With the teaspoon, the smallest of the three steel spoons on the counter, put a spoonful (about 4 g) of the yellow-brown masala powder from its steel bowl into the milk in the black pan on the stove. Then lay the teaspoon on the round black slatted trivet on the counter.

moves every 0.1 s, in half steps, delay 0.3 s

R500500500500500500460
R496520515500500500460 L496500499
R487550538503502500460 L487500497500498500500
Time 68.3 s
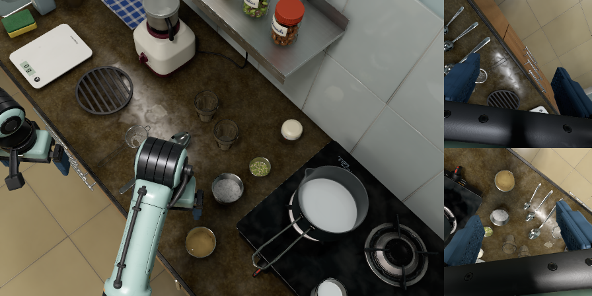C564 R486710319500600500400500505094e468690257 L417724346500600500400500505094e373697294

R478588562508508496477 L468500495500494500500
R474616577519516492500 L448500491500490500500
R474636579531526487500 L429500486500486500500
R474648577541534484500 L414500482500482500500
R477654572548540482500 L403500480500480500500
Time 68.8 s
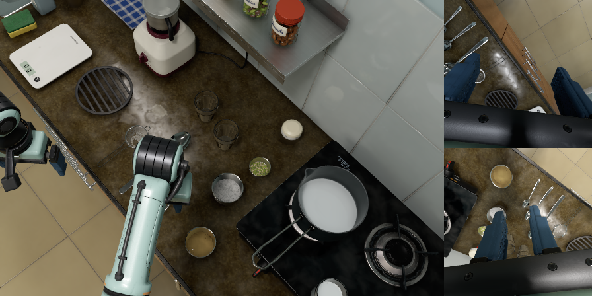C564 R484720326501600502400501508031e468690257 L414724345500600500400500504094e371696293

R480656566552544480500e442494470 L393500480500478500500
R485654560553544479500 L388500479500478500500
R487648551552544478500 L390500477500478500500
R488640540549540481500 L398500479500480500500
R488628531542532483500 L411500482499482502500
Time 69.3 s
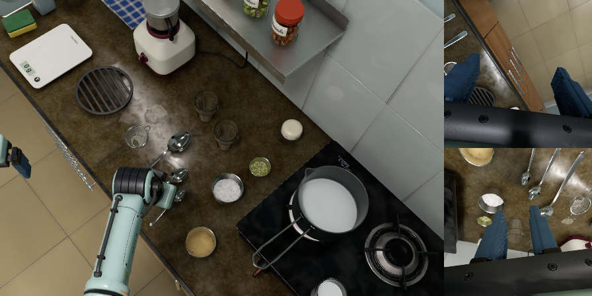C564 R479751341518594529406507535031e460689251 L395724341500600500401500490094e356693286

R488620524536526488500 L422500485499486502500
R489622520529522490500 L429500486499486502500
R491634514525520492500 L429500486500486500500
R495636506518516494500 L438500488500488500500
R497622500 L451500491500490500500
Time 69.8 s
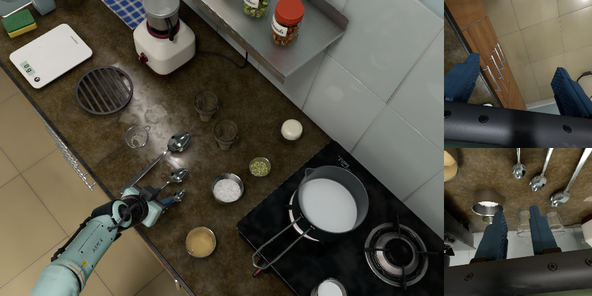C564 R477779349540578549420504560031e438689260 L375724337500600500403500477094e341694278

R500588497 L470498496
R501550498 L487498497
R501520498500500500500
L498500499
hold
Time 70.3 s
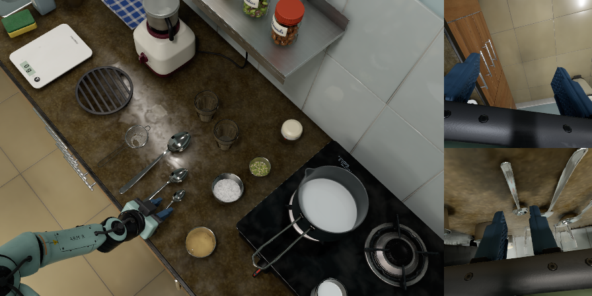C564 R476803350547571553425500567031e407708284 L364724335500600500405500469094e335695273

hold
R500502500
R497504500
R494506501
R496508502
R499510502
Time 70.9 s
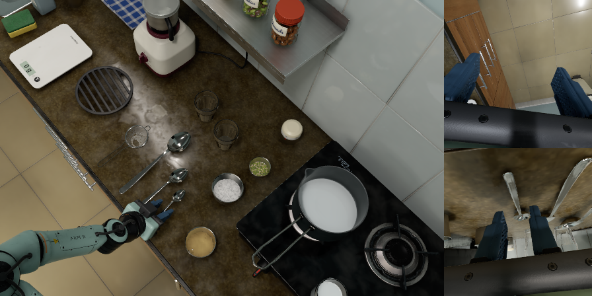C564 R476804350547571553425500567031e406710287 L363724335500600500405500469094e334695273

R500510500
R500510500
R498510499
R500510500
R500510500
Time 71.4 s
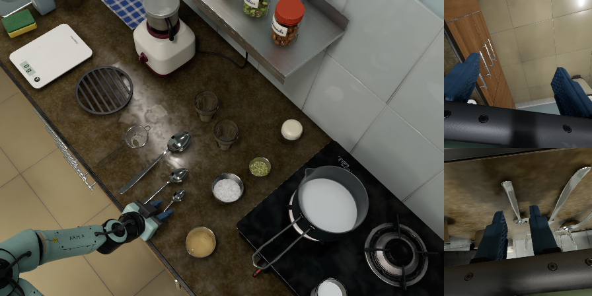C564 R475806351547571553425500567031e405712288 L363724335500600500405500469094e335695273

R500510500
R500510500
R500512500
R500500500
hold
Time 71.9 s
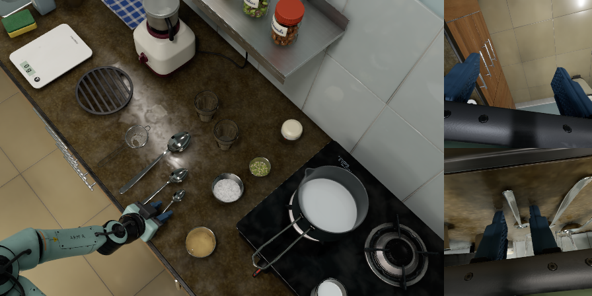C564 R475808350547571553425500567031e404713289 L363724335500600500405500469094e335695273

hold
hold
hold
hold
hold
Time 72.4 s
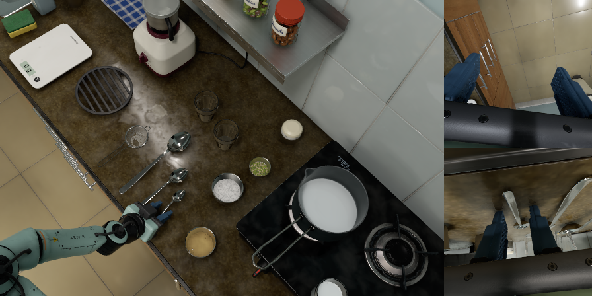C564 R475808350547571553425500567031e404714290 L363724335500600500405500469094e335695273

R500500500500500500469
hold
hold
hold
hold
hold
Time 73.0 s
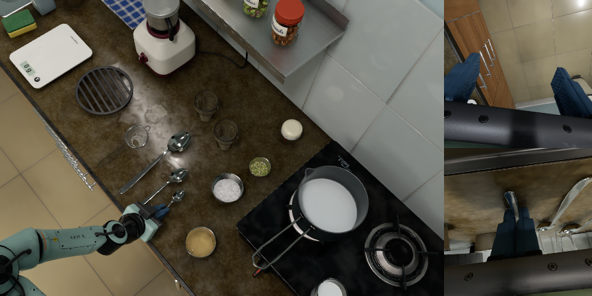C564 R475808350547571553425500567006e404713290 L363724335500600500405500469094e335695273

R502466491487504503500
R507432482471508504500
R517406460451512506500
R529406439438514506500e665398421
R541416415426516509500e641436447
R549430395416520511500
R554448386409522514500
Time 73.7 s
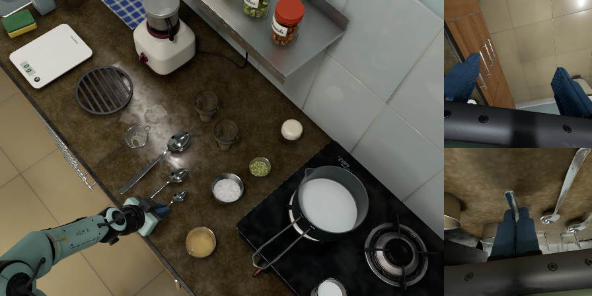C564 R476799348547578541428507569006e417700281 L363724335500600500405500469094e335695273

R556468391407522512500
R550488410416520511500
R540504435427516510500
R526510462448512507500
R514508483471506504500
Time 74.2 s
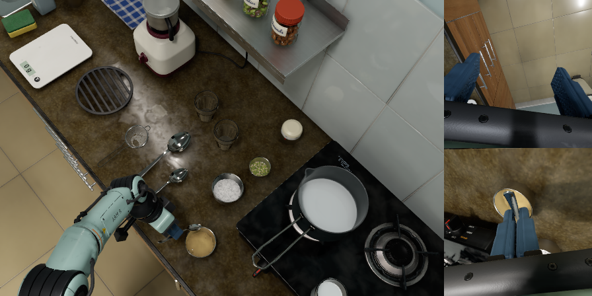C564 R486786328542589485435542563006e442692277 L363724335500600500405500469094e334695273

R504504495489502501500
hold
hold
hold
R502518501
